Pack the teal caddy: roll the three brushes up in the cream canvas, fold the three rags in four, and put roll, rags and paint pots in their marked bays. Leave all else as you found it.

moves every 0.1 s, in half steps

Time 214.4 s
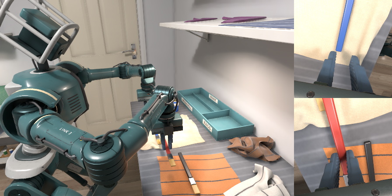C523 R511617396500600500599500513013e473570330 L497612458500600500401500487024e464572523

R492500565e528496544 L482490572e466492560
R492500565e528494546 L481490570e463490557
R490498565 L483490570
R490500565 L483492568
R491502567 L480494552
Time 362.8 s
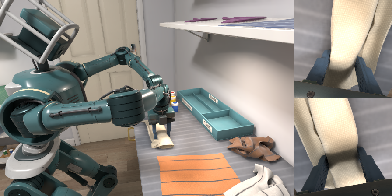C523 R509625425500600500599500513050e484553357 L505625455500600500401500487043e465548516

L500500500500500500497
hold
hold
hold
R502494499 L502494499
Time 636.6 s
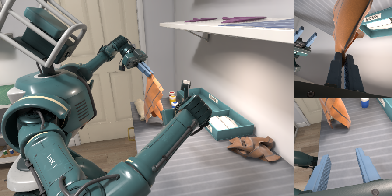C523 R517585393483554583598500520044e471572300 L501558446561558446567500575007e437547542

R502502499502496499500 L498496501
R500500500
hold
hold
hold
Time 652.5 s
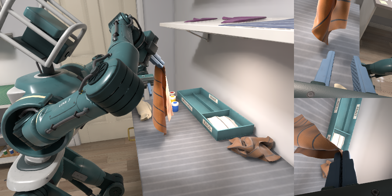C523 R513544425557570544544429556002e484530330 L495589464513545411401499486029e422562549

R500500500500482500500 L508502479494508500500
R500500500500482500500 L506502479493508498500
R500500500500484500500 L506502479493508498500
R500500500499484498500 L509502481496506499500
R500500500499484498500 L509502481496506499500e527512492
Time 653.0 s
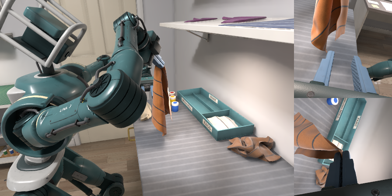C523 R513545425548570553533430563002e485535327 L498590458506539408400500494031e429562547

R500500500502484499500e499510488 L508502479494508500500e525518493
R500498500500482500500 L508502479494508500500e527516492
R500500500500482500500 L508500479494508500500e525512493
R500500500500484500500 L507502481494506500500e524516489
R501500498500484500500 L507502481494506500500e524518489
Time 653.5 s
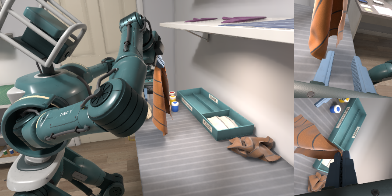C523 R513545425539570560523429567002e485538324 L500590452499533406400500501031e436567545

R499498498500484500500 L507502481494506500500e524518489
L504502486496504499500e515506494
Le504500499
hold
hold
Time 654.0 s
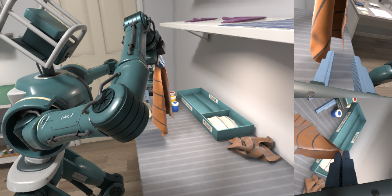C523 R513545425535570563518430569002e486540324 L501591449496530405400500504031e439569543

hold
hold
hold
hold
hold
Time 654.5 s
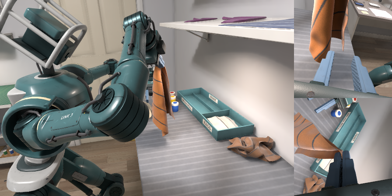C523 R513544425535570563518429569002e486540324 L501591449496530405400500504031e439569543

hold
hold
hold
hold
hold
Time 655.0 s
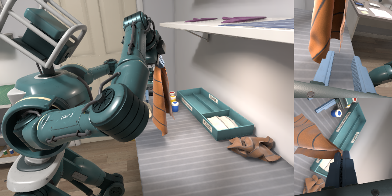C523 R513544425535570563518430569002e486540324 L501591449496530405400500504031e439569543

hold
hold
hold
hold
hold
hold
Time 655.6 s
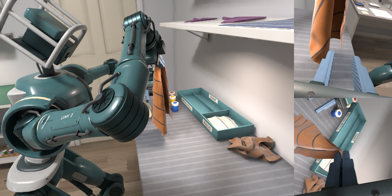C523 R513544425535570563518430569002e486540324 L501591449496530405400500504031e439569543

hold
hold
hold
hold
hold
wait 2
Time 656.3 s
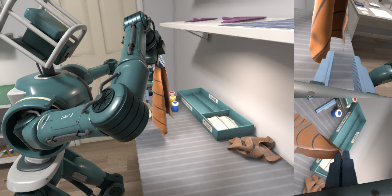C523 R513544425535570563518430569002e486540324 L501591449496530405400500504031e439569543

hold
hold
hold
hold
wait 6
L499502490502498499500
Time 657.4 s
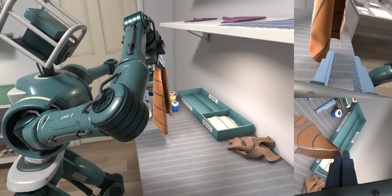C523 R513544425535570563518430569002e486540324 L501591449496530405400500504031e439569543

L499506482502496499495e503510497
L498508478500494500500e503514497
L496510478498494501496e498512501
L495508476500494500500e498514501
L497506476500494500500
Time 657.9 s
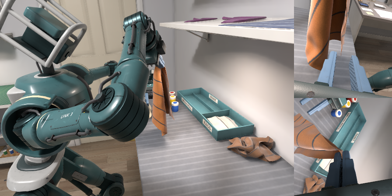C523 R513544425535570563518430569002e486540324 L500593443501531405400500499023e440572543

L498506480
L501508481e509510495
L501506481e512514492
L501506481e510514493
L501506481e510512493
